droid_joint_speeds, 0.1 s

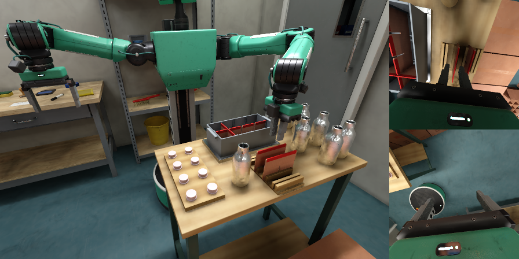R joints 5 105 -1 110 105 -89 19, 441 -536 257, 0 0 -100, 0 -100 0, 110. L joints 97 28 -103 78 -82 82 -38, 692 156 142, 0 1 -100, 100 6 0, 24. Torso joints 585. Base. Camera 1134 -253 466, -85 23 -48, 29 96 -4

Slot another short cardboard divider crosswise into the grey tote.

[0.00, 0.00, 0.00, 0.00, 0.00, 0.00, 0.00, 0.00, 0.00, -0.03, 0.00, -0.07, 0.00, 0.02, -0.01, 0.78, 0.000, 0.000, 0.000, 0.00]
